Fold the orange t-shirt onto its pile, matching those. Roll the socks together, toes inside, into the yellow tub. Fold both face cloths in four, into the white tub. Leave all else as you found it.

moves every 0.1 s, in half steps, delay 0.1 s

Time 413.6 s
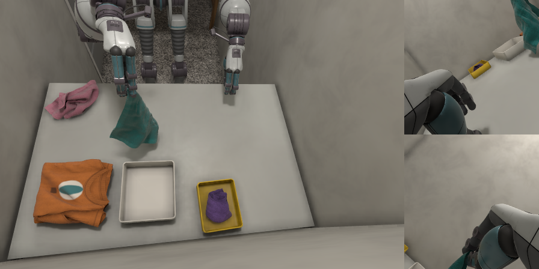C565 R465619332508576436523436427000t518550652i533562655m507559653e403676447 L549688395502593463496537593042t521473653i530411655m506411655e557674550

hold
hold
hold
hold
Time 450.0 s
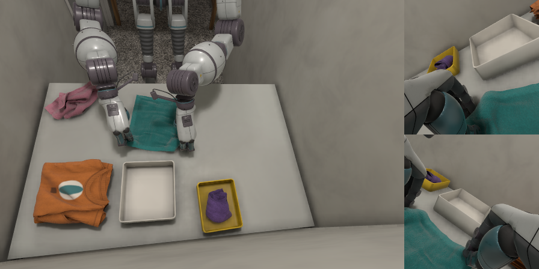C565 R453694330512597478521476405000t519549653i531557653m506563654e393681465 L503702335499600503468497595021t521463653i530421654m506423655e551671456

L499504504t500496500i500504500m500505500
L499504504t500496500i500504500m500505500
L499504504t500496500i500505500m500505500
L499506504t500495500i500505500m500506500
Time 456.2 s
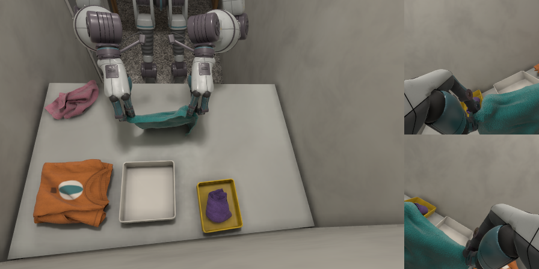C565 R459656336513593467511465407000t519549653i531557653m506563654e396679458 L512656344497593464483535592000t521449652i539438654m506444652e559675472

R508456511490500499500 L511454510490500499500e516494498
R509460509490500499500 L509460509492498499500i495518492e512496498
R507464509492500499500 L507464509492498499500e507498497
R505466507494500499500 L505468509494500499500i498520491e504498499
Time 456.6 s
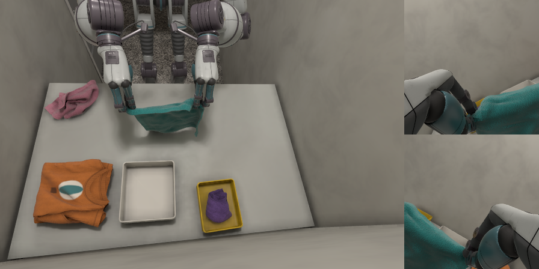C565 R460648338514591461510460409000t519549653i531557653m506563654e398679457 L513647346498591459483541590000t518449652i532435655m505442653e562673472

R505472507494500499500 L505474507494500499500e504498501
R505472505494502499500 L505474507494500499500
R505480507496502499500 L505480507
R505482505496500499500 L503482505496500499500
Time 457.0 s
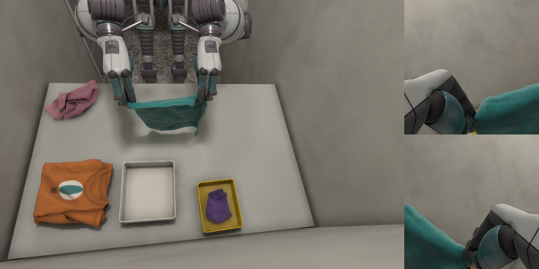C565 R461640339514589456509455411000t519549653i531557653m506563654e399679456 L515640348499589454483545587000t515449652i526434655m505441654e563673472

R502488502 L502486502
hold
L500500500
hold
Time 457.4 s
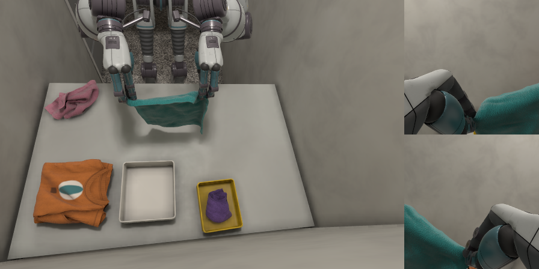C565 R462637340515588455509453412000t519549653i531557653m506563654e400679456 L515637348499588452483547587000t515449652i526434655m505441654e564673471

hold
hold
hold
hold
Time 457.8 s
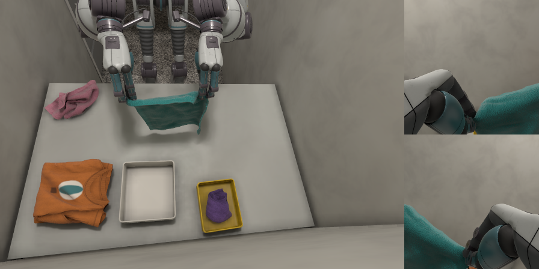C565 R462637340515588455509453412000t519549653i531557653m506563654e400679456 L515637348499588452483547587000t515449652i526434655m505441654e564673471

hold
hold
hold
hold
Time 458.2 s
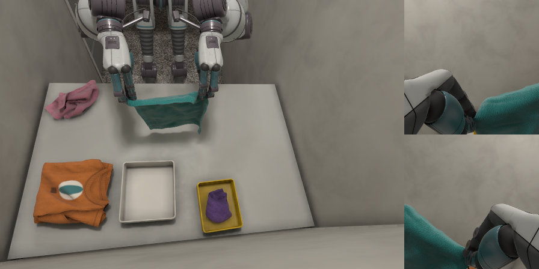C565 R462637340515588455509453412000t519549653i531557653m506563654e400679456 L515637348499588452483547587000t515449652i526434655m505441654e564673471

hold
hold
hold
hold
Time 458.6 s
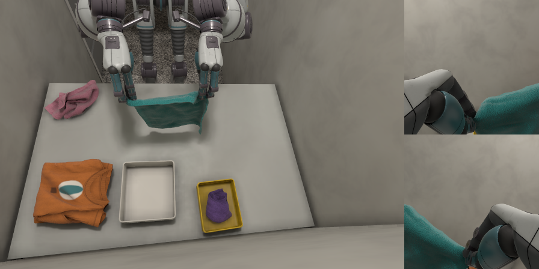C565 R462637340515588455509453412000t519549653i531557653m506563654e400679456 L515637348499588452483547587000t515449652i526434655m505441654e564673471

hold
hold
hold
hold
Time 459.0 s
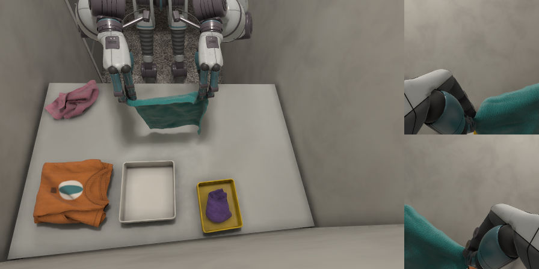C565 R462637340515588455509453412000t519549653i531557653m506563654e400679456 L515637348499588452483547587000t515449652i526434655m505441654e564673471

hold
hold
hold
hold
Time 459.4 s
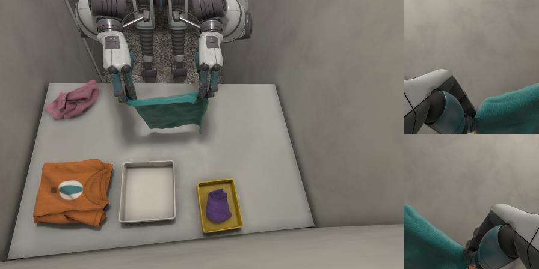C565 R462637340515588455509453412000t519549653i531557653m506563654e400679456 L515637348499588452483547587000t515449652i526434655m505441654e564673471

hold
hold
hold
hold
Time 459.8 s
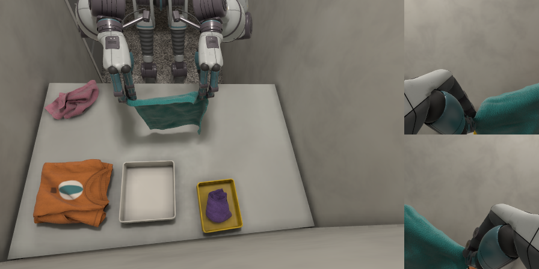C565 R462637340515588455509453412000t519549653i531557653m506563654e400679456 L515637348499588452483547587000t515449652i526434655m505441654e564673471

R506500487 L506500485
R510500471 L510502471
R514500462e509490469 L514502462
R514502460e491486464 L514502462
R514502462e491486464 L512502461
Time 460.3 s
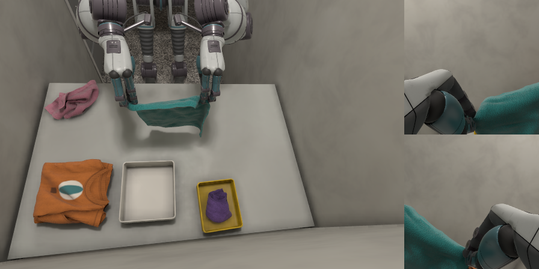C565 R463637336515588455509453412000t519549653i531557653m506563654e401678452 L516638345499588452483547587000t515449652i526434655m505441654e564672469

R512500463e497486467 L512504463
R514502464e493484467 L514506464
R516500464e493484467 L516508462
R514504464e502488472 L516514464
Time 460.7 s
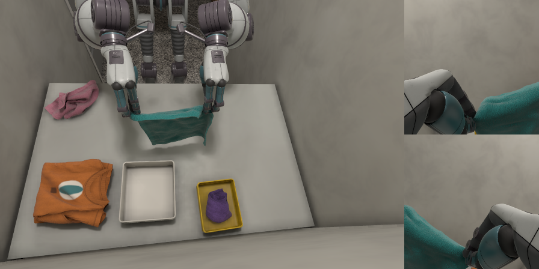C565 R466638329514588455509453412000t519549653i531557653m506563654e400675444 L519639337499588453483547587000t515449652i526434655m505441654e564670464

R513506466e511492479 L513516466
R513504470 L511516469
R512504474 L510518473
R509508481 L507524481
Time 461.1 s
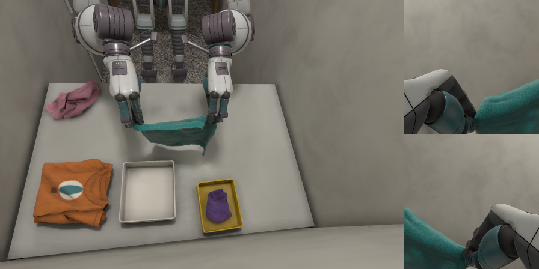C565 R470638320514588455509453412000t519549653i531557653m506563654e401673439 L522642328499588452483547587000t515449652i526434655m505441654e565669462

R506510489 L506528489
R502520502 L502536502
R498532514 L498546514
R496544526 L496552526
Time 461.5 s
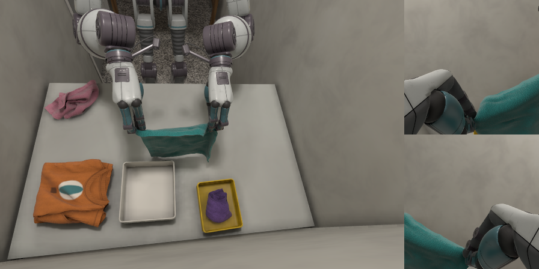C565 R471641318515588455509453412000t519549653i531557653m506563654e402673439 L523648326499588453483547587000t515449652i526434655m505441654e564670464

R495548534 L495554534e502518551
R494550538 L495550536e504516553
R494546538498500500500 L495546536498500500500e502516551
R494544538 L494544538
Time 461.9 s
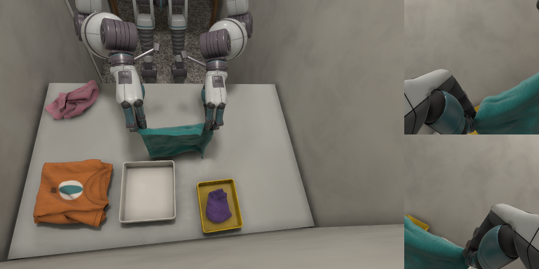C565 R470649323515588455509453412000t519549653i531557653m506563654e400677449 L522657331499588452483547587000t515449652i526434655m505441654e564673473

R494544540 L494546538
R494538542 L494540538498500498500
R494538542498500500500e500516565 L494538538
R494538542e504516567 L494538540
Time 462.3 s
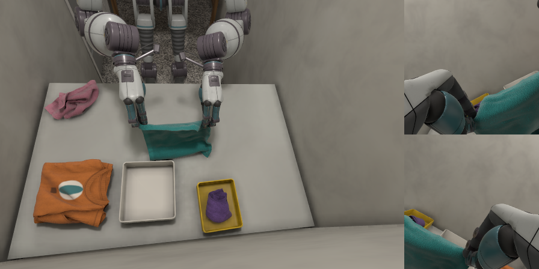C565 R469658331515587454509452413000t519549653i531557653m506563654e397680460 L521666338499587451483548586000t515449652i526434655m505441654e564677484

R494534542 L494532540
R494532542 L494530540
R494532542 L494528538498498500500
R494526540 L495524534
